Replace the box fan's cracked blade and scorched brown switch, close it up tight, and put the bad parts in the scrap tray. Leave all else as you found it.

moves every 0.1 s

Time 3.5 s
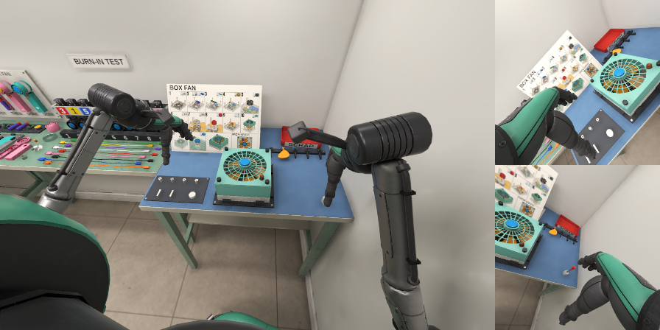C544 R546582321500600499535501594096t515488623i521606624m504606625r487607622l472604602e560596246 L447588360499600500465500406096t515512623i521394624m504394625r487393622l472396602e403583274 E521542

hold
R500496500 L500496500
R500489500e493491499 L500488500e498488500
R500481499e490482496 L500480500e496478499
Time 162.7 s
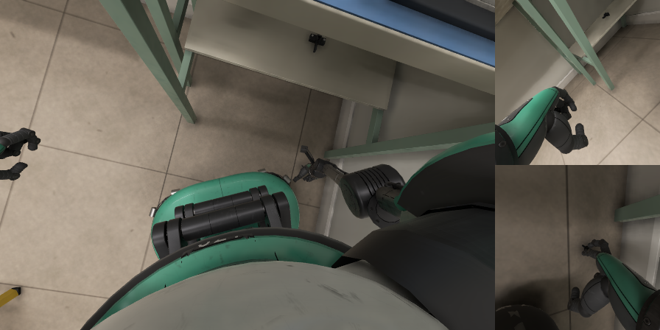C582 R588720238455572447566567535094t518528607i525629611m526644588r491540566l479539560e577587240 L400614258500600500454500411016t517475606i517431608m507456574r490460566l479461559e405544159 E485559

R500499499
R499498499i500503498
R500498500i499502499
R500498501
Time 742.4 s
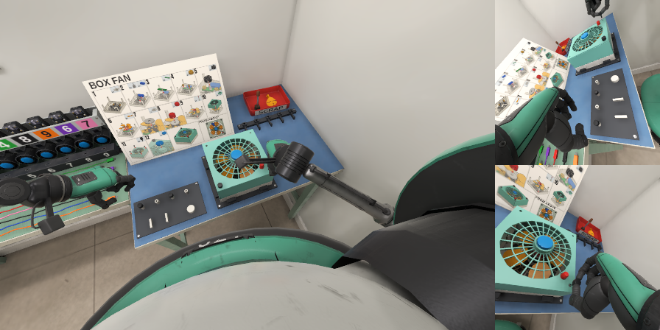C559 R519626324500600500498500600003t518533607i518558609m507545563r490543556l478542551e594588258 L410627300500600500437500422015t517474606i517431608m507457575r490460566l479461560e374532217 E485559

hold
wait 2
R500500501
R500500502
R501501502
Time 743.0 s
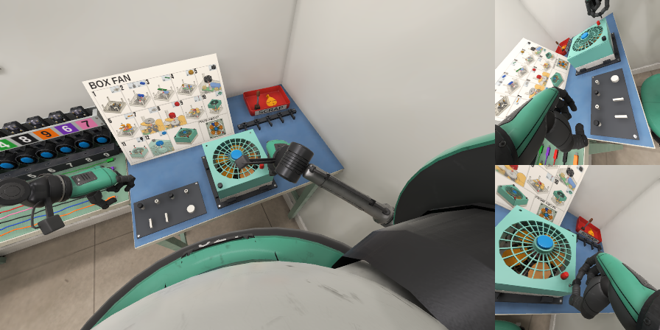C559 R519626324500600500498500600003t518533607i518558609m507545563r490543556l478542551e594588258 L410627300500600500437500422015t517474606i517431608m507457575r490460566l479461560e374532217 E485559

R501502501
R500503500
R500503499
R500503500
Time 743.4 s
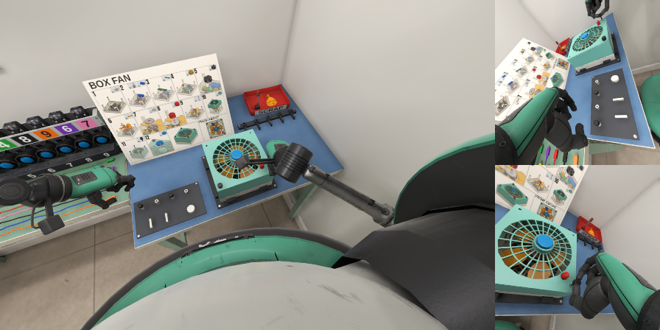C559 R519627324500600500498500600003t518533607i518558609m507545563r490543556l478542551e594588258 L410627300500600500437500422015t517474606i517431608m507457575r490460566l479461560e374532217 E485559

R500502500
R500502500
hold
R500502500
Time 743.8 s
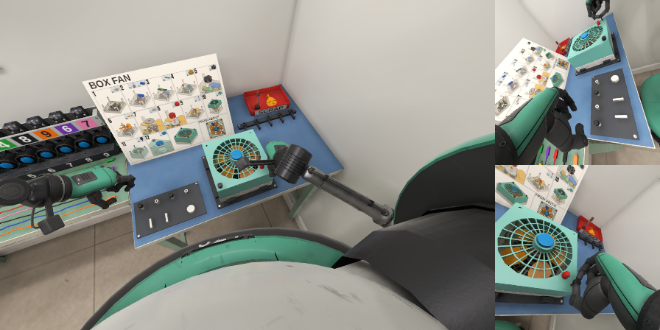C559 R519628324500600500498500600003t518533607i518558609m507545563r490543556l478542551e594588257 L410627300500600500437500422015t517474606i517431608m507457575r490460566l479461560e374532217 E485559

R500502500
R500502500
R500503500
R500504500
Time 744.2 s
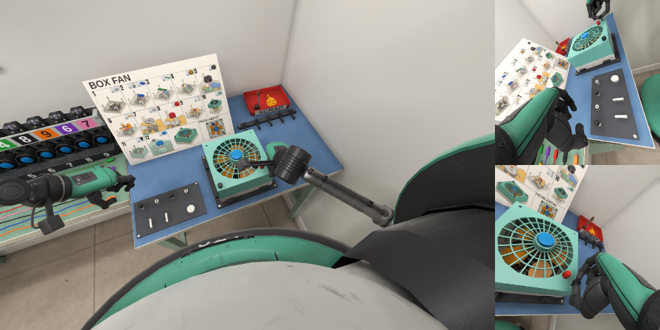C559 R519629324500600500498500600003t518533607i518558608m507545563r490543556l478542551e594588257 L410627300500600500437500422015t517474606i517431608m507457575r490460566l479461560e374532217 E485559

R500504500
R500505500
R500506500
R500500501
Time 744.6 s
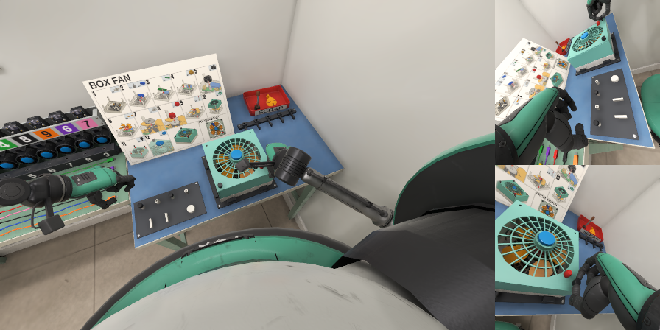C559 R519630324500600501498499600003t518533606i518558608m507545563r490543556l478542551e594588257 L410627300500600500437501422015t517474606i517431608m507457575r490460566l479461560e374532217 E485559

hold
hold
R500498500
hold
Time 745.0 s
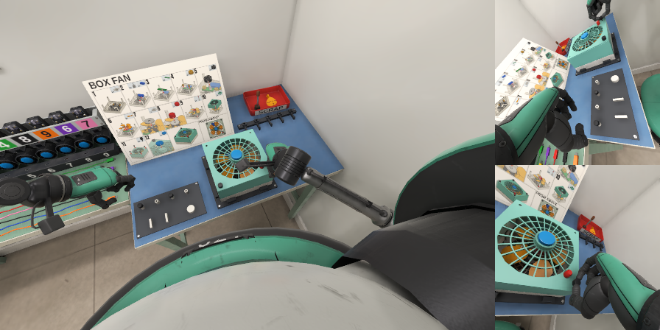C559 R519630324500600500498500600003t518533607i518557609m507545563r490543556l478542551e594588257 L410627300500600500437500422015t517474606i517431608m507457575r490460566l479461560e374532217 E485559

Rt501513492i503486491
Rt500505497i501494497
Rt500499500i500501500
hold
